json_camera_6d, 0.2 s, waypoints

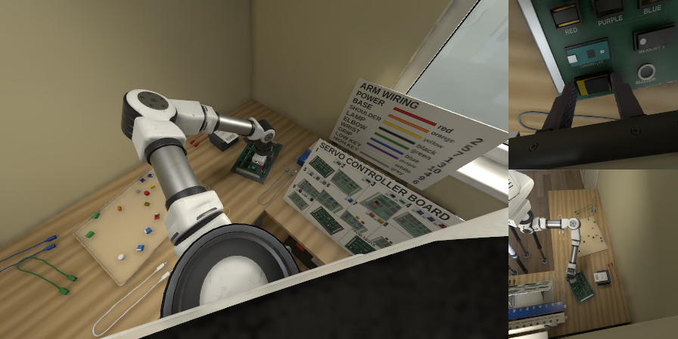R 35 -10 793, 0 57 82, 42 -75 52, 44. Base. Head -15 55. Camera 689, 0 -57 -82
{"arm": {"position": [0.035, -0.010, 0.793], "rotation": [-0.907, -0.345, 0.241, 0.421, -0.746, 0.516], "gripper": 0.044}, "base": [0.000, 0.000, 0.000], "head": [-0.262, 0.959]}

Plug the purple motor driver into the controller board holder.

{"arm": {"position": [0.032, -0.015, 0.786], "rotation": [-0.908, -0.345, 0.239, 0.420, -0.746, 0.517], "gripper": 0.044}, "base": [0.000, 0.000, 0.000], "head": [-0.257, 0.947]}
